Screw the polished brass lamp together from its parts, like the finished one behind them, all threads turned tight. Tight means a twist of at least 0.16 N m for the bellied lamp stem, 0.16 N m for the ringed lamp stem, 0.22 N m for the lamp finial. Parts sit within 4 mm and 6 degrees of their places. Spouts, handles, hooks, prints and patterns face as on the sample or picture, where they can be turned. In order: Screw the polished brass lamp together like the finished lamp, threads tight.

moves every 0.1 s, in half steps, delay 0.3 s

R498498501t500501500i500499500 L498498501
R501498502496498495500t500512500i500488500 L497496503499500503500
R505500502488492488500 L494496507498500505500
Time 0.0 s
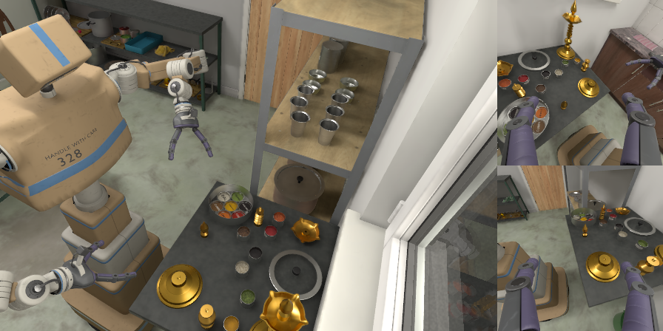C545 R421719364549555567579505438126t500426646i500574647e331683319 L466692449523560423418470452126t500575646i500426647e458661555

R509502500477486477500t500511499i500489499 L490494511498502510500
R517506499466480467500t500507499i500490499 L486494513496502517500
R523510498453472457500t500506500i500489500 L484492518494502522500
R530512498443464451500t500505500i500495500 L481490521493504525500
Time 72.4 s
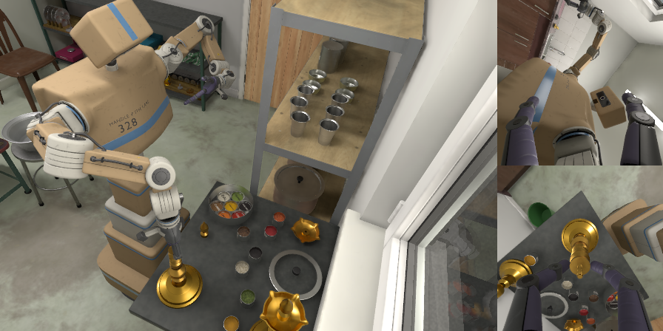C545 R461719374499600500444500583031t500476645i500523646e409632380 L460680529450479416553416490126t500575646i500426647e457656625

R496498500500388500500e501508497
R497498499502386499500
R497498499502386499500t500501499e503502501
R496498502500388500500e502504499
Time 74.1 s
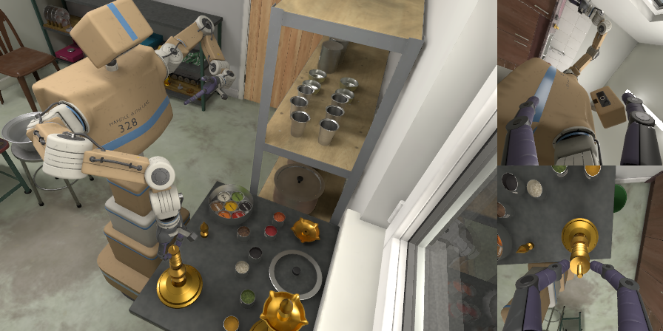C545 R461719374500600500451500413028t500477645i500522645e408632380 L460680530450479416552415490126t500575646i500426647e457656625

R497498499499598498500
R497498499500610500500i500468485e501510497
R497498499500616500500e505504502
R497498499500616500500e506502504
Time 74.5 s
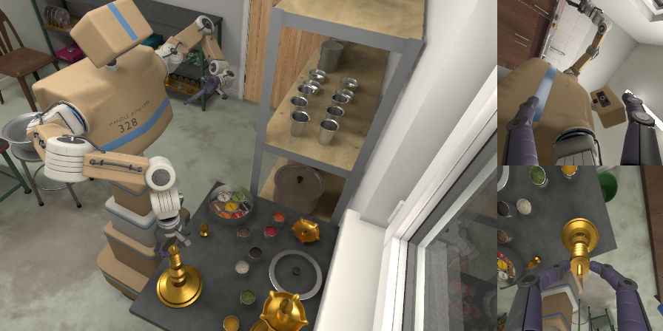C545 R461719374500600500417500445026t500479645i500520645e408635378 L460680530450479416552415490126t500575646i500426647e457656625

R496498500500620500500e503500503
R496498500500620500500
R497498499500618500500e506502504
R497498499500618500500
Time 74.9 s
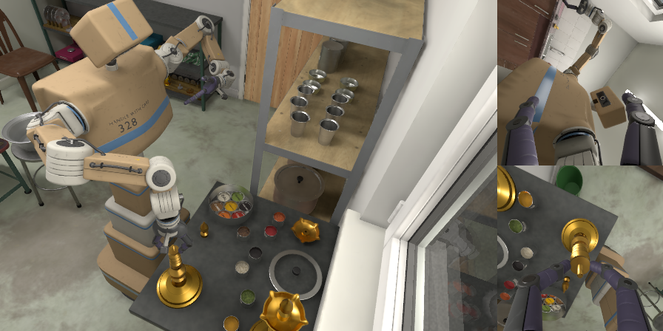C545 R461719374500600500403500525025t500479645i500520645e409635378 L460680530450479416553416490126t500575646i500426647e457656625

R496498500500618500500e503500503
R496498500500618500500e503498503
R497498499500620500500e503500503
R497498499500620500500e503500503
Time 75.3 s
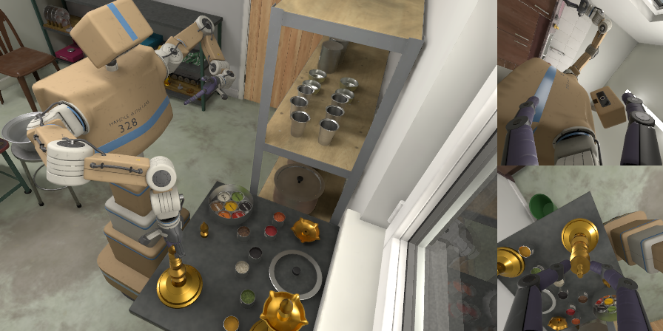C545 R461719374499600500455500589025t500479645i500521645e409636378 L460680530450479416553415490126t500575646i500426647e457656625

R496498500500620500500e503500503
R496498500500620500500e503502501
R496498500500620500500e501500502
R496498500500618500500
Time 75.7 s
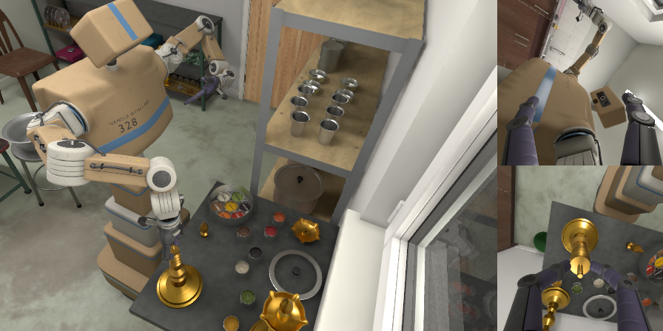C545 R461719374499600500538500592025t500479645i500521646e409635378 L460680530450479416552415490126t500575646i500426647e457656625

R496498500500618500500e503502501
R496498500500614500500e503502501
R496498500500604500500e503498503
R497498499500588500500
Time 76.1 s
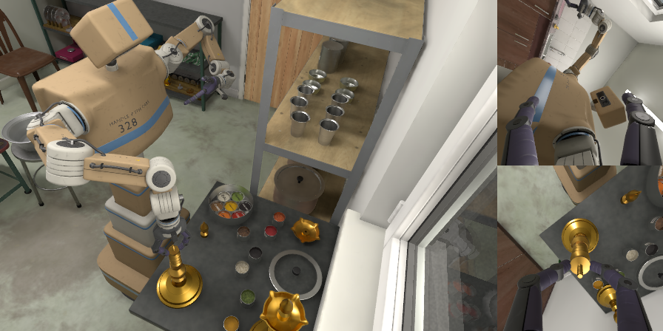C545 R461719374500600500595500531025t500479645i500521645e408636378 L460680530450479416553416490126t500575646i500426647e457656625

R496498500500570500500
R496498500500558500500e503504501
R496498500500542500500e502494505
R497498499500530500500
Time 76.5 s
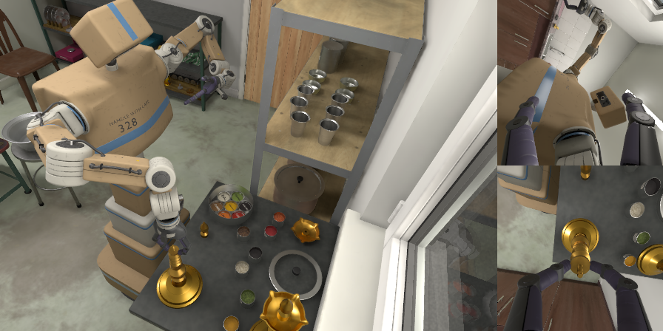C545 R461719374500600500592500462025t500479645i500521645e408636378 L460680530450479416552415490126t500575646i500426647e457656625

hold
R496498500500506500500
hold
hold
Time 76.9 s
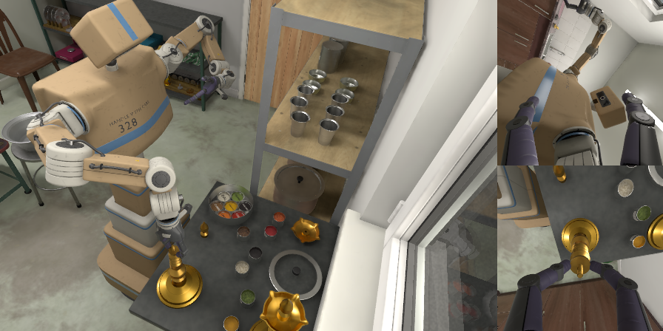C545 R461719374500600500579500438025t500479645i500520645e408636378 L460680530450479416552415490126t500575646i500426647e457656625

Rt500516494i500475490
Rt500506498i500491497
Rt500499500i500501500
Rt500497500i500503500
R497498499t500495500i500504500
Rt500481500i500518500
Rt500471501i500529500
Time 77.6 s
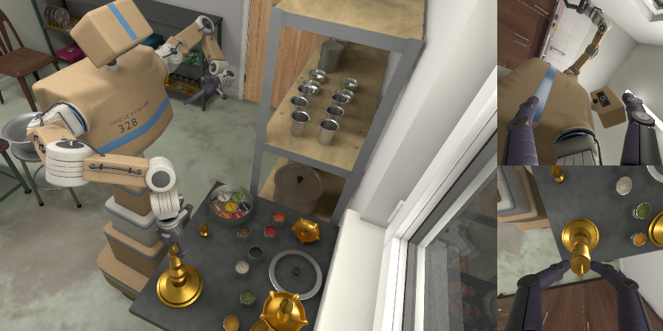C545 R461719374500600500578500438029t500477645i500523646e408636378 L460680530450479416552415490126t500575646i500426647e457656625

Rt500464501i500537500
Rt500467501i500536500
Rt500477500i500524500
Rt500489499i500513499
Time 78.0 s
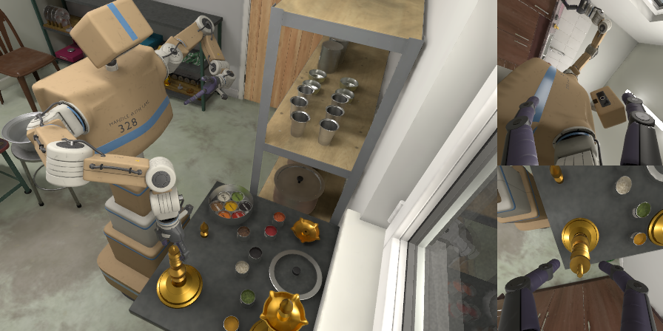C545 R461719374500600500578500437084t500449646i500549647e409636378 L460680529450479416552415490126t500575646i500426647e457656625

Rt500495499
hold
Rt500499500i500501500
Rt500501500
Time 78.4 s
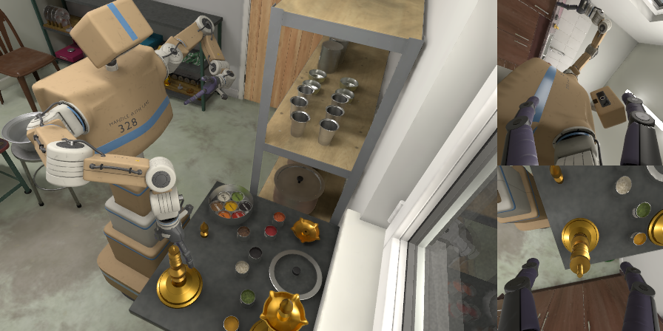C545 R461719374500600500578500437126t500426646i500573647e409636378 L460680529450479416552415490126t500575646i500426647e457656625

hold
R496496500
R496486502
R497474503
R499462518
R502458534499494498500e501468517
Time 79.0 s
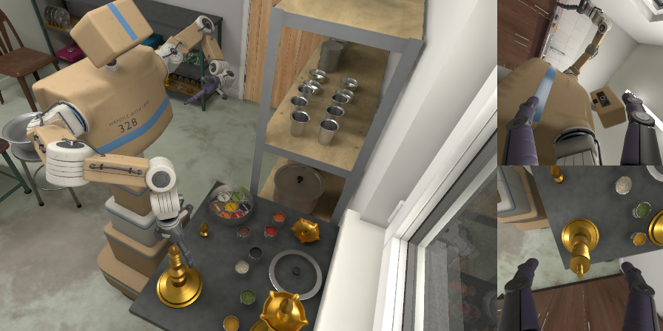C545 R461719374500600500578500437126t500426646i500574646e408635378 L460680529450479416552415490126t500575646i500426647e457656625

R502474545498460495500e491470510
R503496551497422488500e485480500
R502516549494400485500e483492492
R503522547491396484500
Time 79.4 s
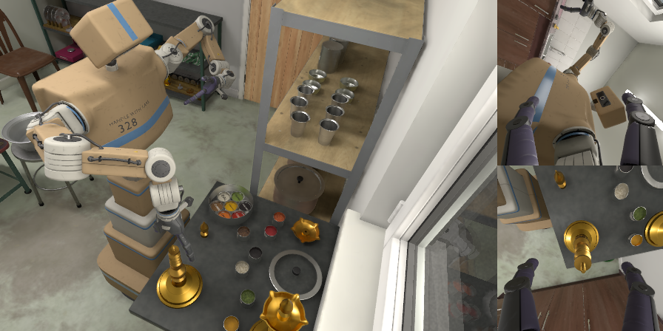C545 R462712378501600500581499441126t500426646i500574646e407630380 L460679529450479416552415490126t500575646i500426647e457656625

R503528547487392486500
R505530546483394486500
R507530545481396487500e506500504
R509530544477394488500e510500509
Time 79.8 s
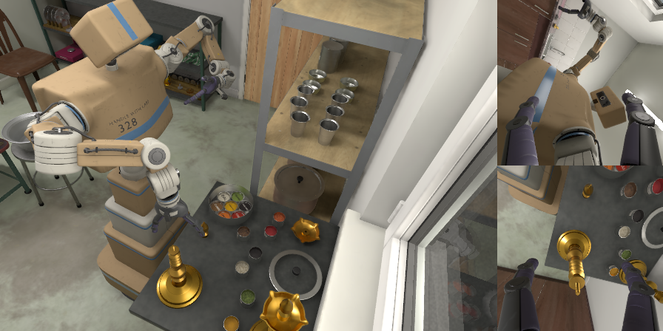C545 R463715389512599498599488510126t500426646i500574646e404629378 L460680529450479416552415490126t500575646i500426647e457656625

R514532542473394488500e519510509
R517532538470396487500
R522530534468398488500e524526505
R525532533465400489500e528534505
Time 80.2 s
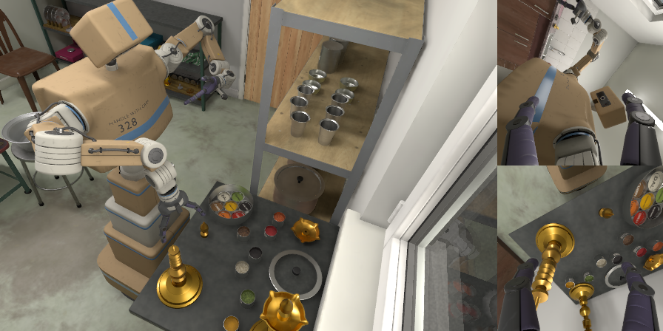C545 R466722399523597496562489578126t500426646i500574646e407630380 L460680530450479416553416490126t500575646i500426647e457656625

R531530530460398489500e531540506
R534528529458400488500e532532514
R536528523454400490500e533524520
R539526520452402490500e529530516
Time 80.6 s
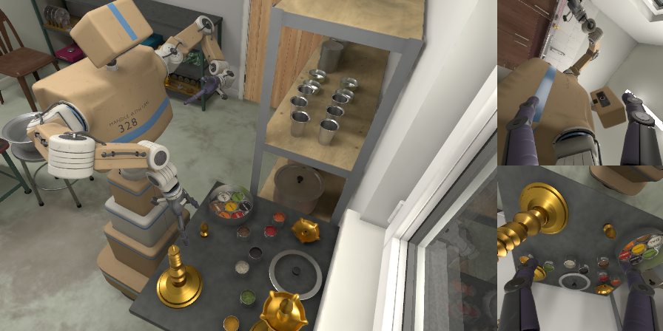C545 R472729406535594494492509599126t500426646i500574646e412636381 L460680529450479416552415490126t500575646i500426647e457656625

R540524517449406489500e525534513
R541526515445404489500e525538513
R545522513441406491500e523540512
R546520510440410492500e521540513
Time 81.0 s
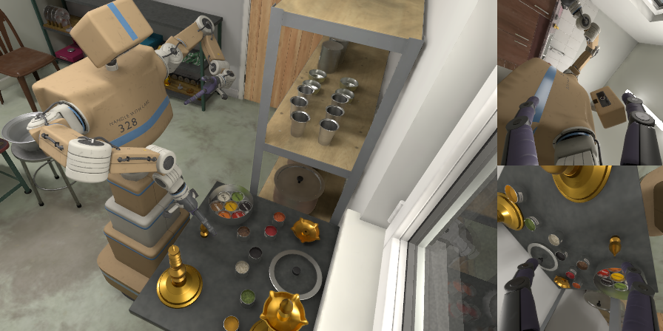C545 R481735411546589493433540562126t500426646i500574646e418642385 L460680530450479416553415490126t500575646i500426647e457656625

R546522510436410493500e522544514
R545522508435414491500e519542513
R546520510433416492500e517542514
R545520508430418494500e516542517
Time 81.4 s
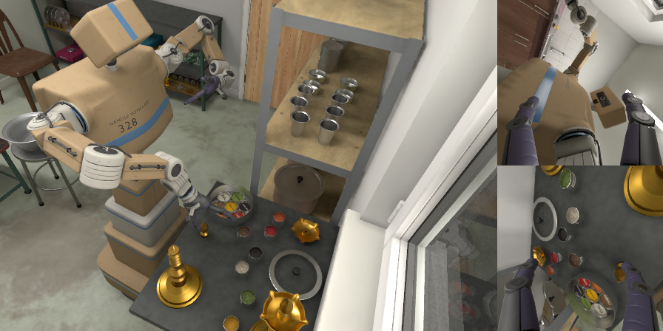C545 R490740414555583491417555497126t500426646i500574646e422648387 L460680529450479416553416490126t500575646i500426647e457656625

R541518508434426494500e514542511
R536516506440434493500e507542506
R528512505450448496500e506534508 Le504504500
R521508504461462495500e506524508
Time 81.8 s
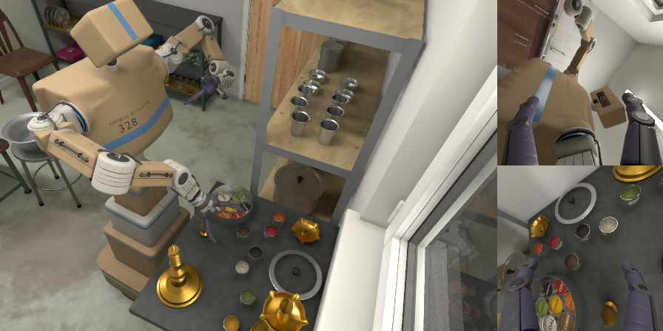C545 R502745416566575489448534422126t500426646i500574646e426658391 L460680530450479416552415490126t500575646i500426647e457656625

R514504502472474497500e505514507
R505504502484484498500
R503500501
R500498500497498499500
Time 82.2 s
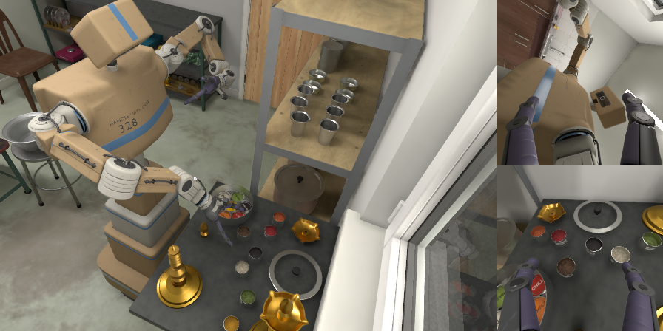C545 R508748417572569489480505402126t500426646i500574646e427663392 L460679530450479416552415490126t500575646i500426647e457656625

hold
hold
hold
B505503501
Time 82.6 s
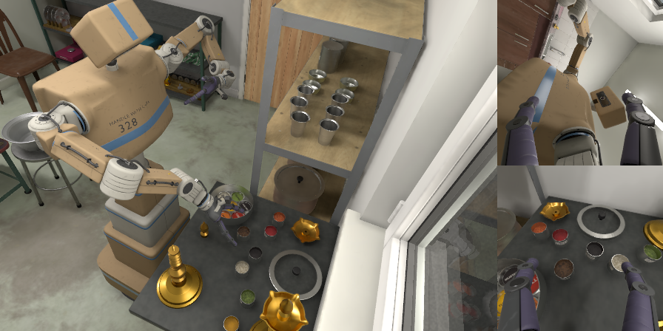C545 R509749418572568489485500401126t500426646i500574646e428664393 L460680530450479416553415490126t500575646i500426647e457656625

B512509503
B521515505
B529520506
B536524508
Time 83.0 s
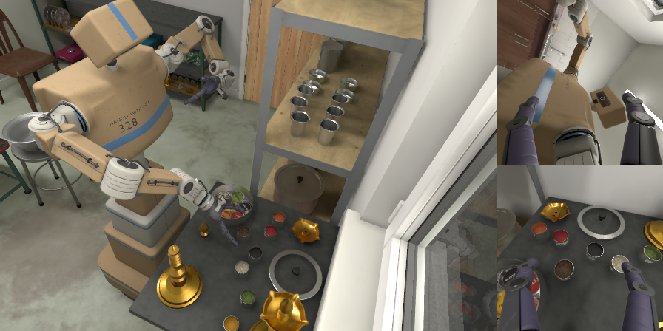C545 R511748418573568489485500401126t500426646i500574646e431664394 L462679530450479416552415490126t500575646i500426647e459656626

B540528509
B543530510
R496496500 B543530510
B542529509
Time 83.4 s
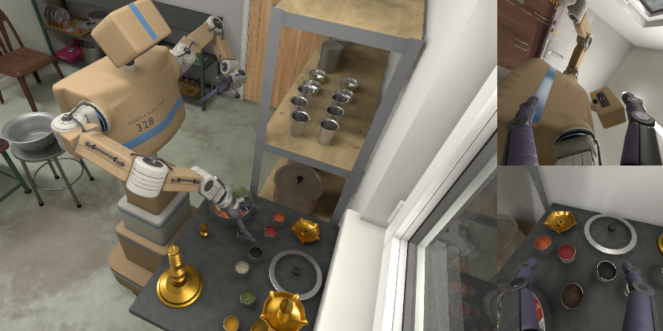C545 R531749423573568490487500401126t500426646i500574646e450664397 L479680534452479415553416491126t500575646i500426647e473656629

B538527508
B534524507
B526518506
B518512504
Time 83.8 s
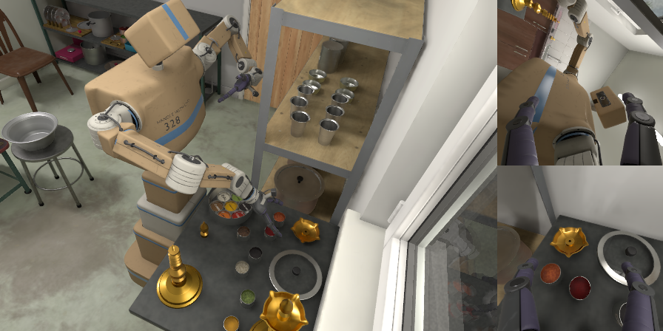C545 R554749430573568492490500401126t500426646i500574646e474664401 L500680540454479414553416493126t500575646i500426647e491656635

B510507502
hold
hold
hold
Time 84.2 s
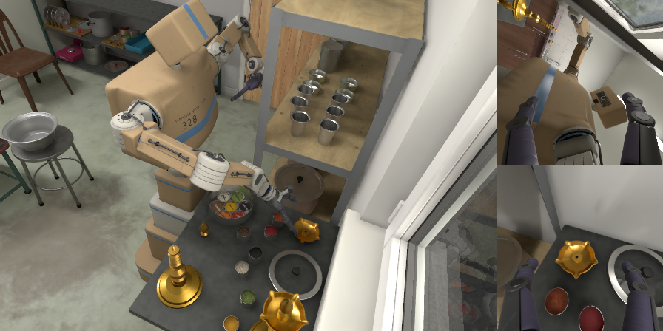C545 R565749434573568493491500400126t500426646i500574646e484663403 L509680542455479413553415493126t500575646i500426647e498655637

hold
R503512501e501518502
R503524503e499534503
R503532503e498542505
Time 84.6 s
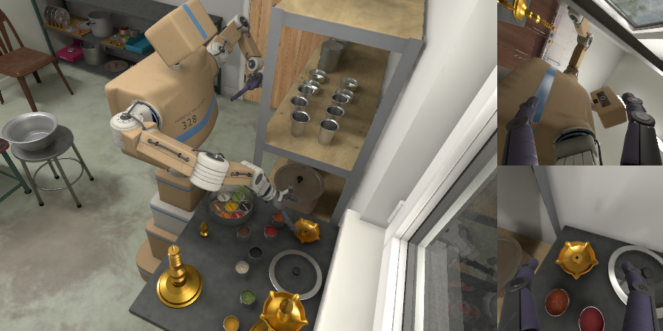C545 R565749434573568493491500400126t500426646i500574646e485664404 L509680542455479413553415493126t500575646i500426647e499656637

R504530505500498500500e503532514
R501526504
R499514503
R498504501
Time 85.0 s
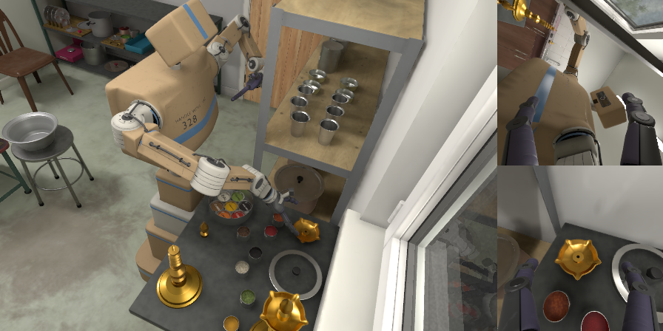C545 R566754434573568493491500400126t500426646i500574646e485669404 L509679542455479413553415493126t500575646i500426647e499656637

hold
hold
hold
hold
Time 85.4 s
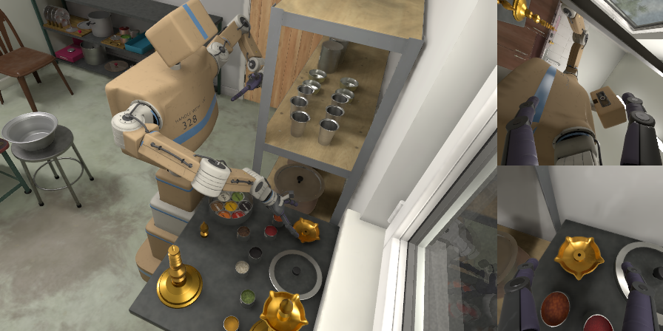C545 R566757435573568494492500400126t500426646i500574646e485672406 L509680542455479413553415493126t500575646i500426647e499656637

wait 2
R506510498t500503501i500496502
R515522499t500511504i500483505
R525534497t500504501i500494502
R531544497502498499500t500511503i500482504
R530546495t500497498i500506497
R528544496t500503501i500495501
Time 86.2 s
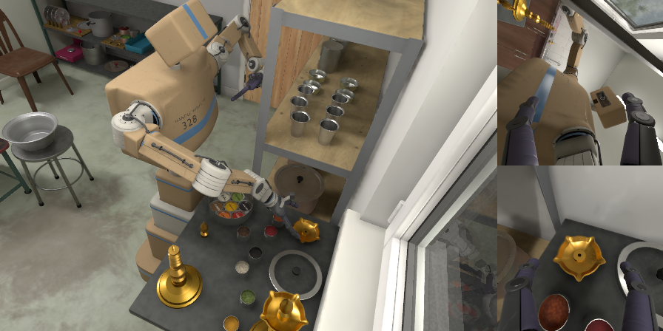C545 R569761435573568494492500400118t500432648i500566649e486676410 L509680542455479413553415493126t500575646i500426647e499656637

R524538496t500494497i500511496
R518528498i500507497
R510518498
R504510499
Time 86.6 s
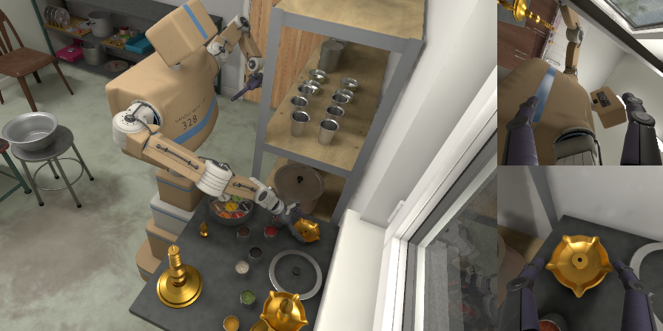C545 R576771434573569495493500400112t500434648i500563650e487686419 L509680542455479413553415493126t500575646i500426647e499656637

R499504498
R497500499
hold
hold
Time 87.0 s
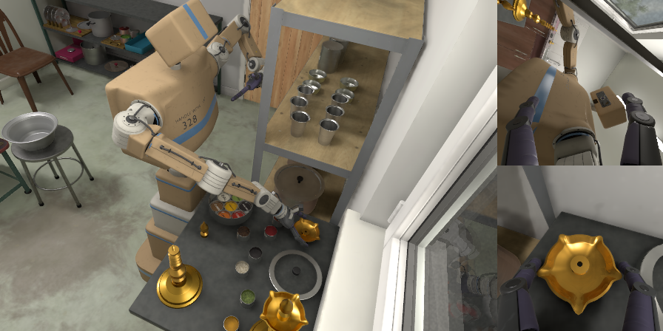C545 R579775434573568495493500400124t500430646i500570647e486691424 L509680542455479413553415493126t500575646i500426647e499656637

Rt500506500i500494500
Rt500513500i500488500
Rt500512500i500488500
Rt500501501i500498501
Rt500508503i500484504
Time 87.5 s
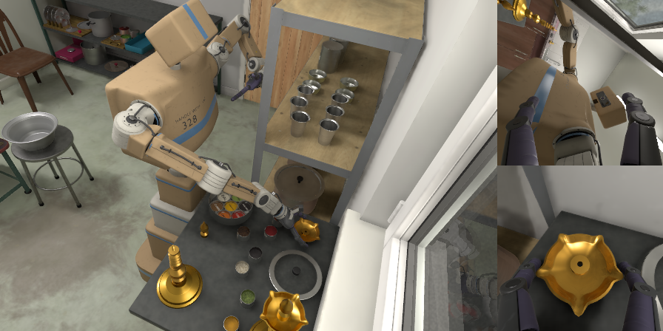C545 R579776434573568495493500400122t500431646i500569647e486691424 L509680542455479413553415493126t500575646i500426647e499656637

Rt500519503i500468503
Rt500525502i500460501
hold
Rt500527500i500460498
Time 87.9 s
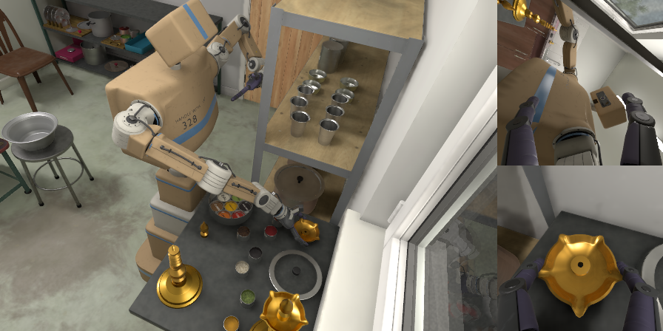C545 R579775434573568495493500400108t500437647i500562648e486691424 L509680542455479413553415493126t500575646i500426647e499656637

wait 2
R496484499
R496470499
R497450497
R492436496
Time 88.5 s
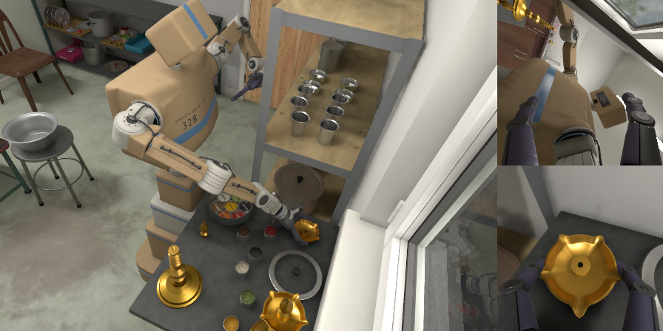C545 R578775434573569495493500400104t500439646i500560647e486690423 L509680542455479413553415493126t500575646i500426647e499656637

R488418491
R483404489
R477402483500496500500
R470400475500494500500
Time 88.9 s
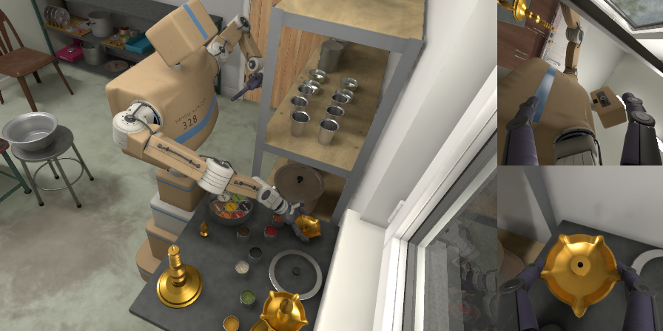C545 R577763433573568495493500400104t500439646i500560647e488679414 L509680542455479413553415493126t500575646i500426647e499656637

R461404468500492500500
R452406462500492500500
R444418457501492502500
R438422452502492499500
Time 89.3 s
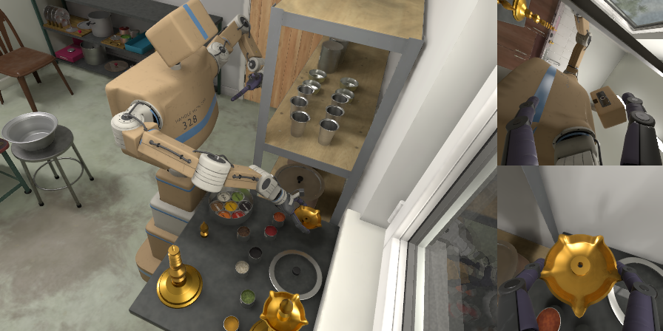C545 R571743429573568497496500400104t500439646i500560647e484662401 L509680542455479413553416493126t500575646i500426647e499656637

R433426450502492499500
R431430451500492500500
R430432453501492502500
R428432454501492502500
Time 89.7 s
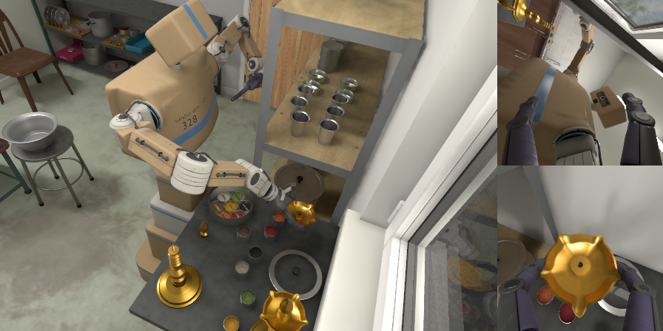C545 R561729421573568501502500400104t500439646i500560647e475651390 L509680542455479413553416493126t500575646i500426647e499656637

R427434458500492500500
R424432460500492500500
R421434465500490500500e400496464
R420436467500490500500
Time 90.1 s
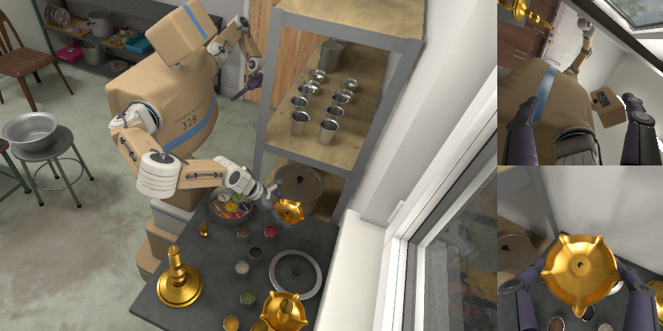C545 R545714410573568506508500400104t500439646i500560647e452641376 L509680542455479413553416493126t500575646i500426647e499656637

R428442471500492500500
R434448477501494502500
R447458483501496502500
R458466485500496500500
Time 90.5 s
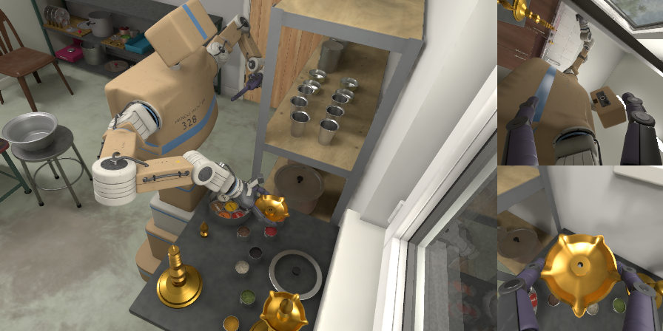C545 R529701403573568511514500401104t500439646i500560647e430640370 L509680542455479413553415493126t500575646i500426647e499656637

R472476489
R483484494
R490490497
hold
